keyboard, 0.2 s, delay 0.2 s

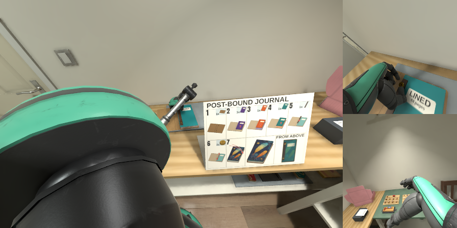R 513 -36 -268, 34 60 73, 94 -24 -24, 96, tips 15 -12 123, 21 106 124, 4 106 125, -13 107 122, -28 104 102. L 0 503 634, 4 99 16, 82 6 -56, 10, tips 17 -29 107, 18 -65 108, 6 -44 74, -10 -40 65, -22 -39 59. Base. Head 58 38. Camera 532, -5 65 76, 100 8 0

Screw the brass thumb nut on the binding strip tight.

L> f1 x1
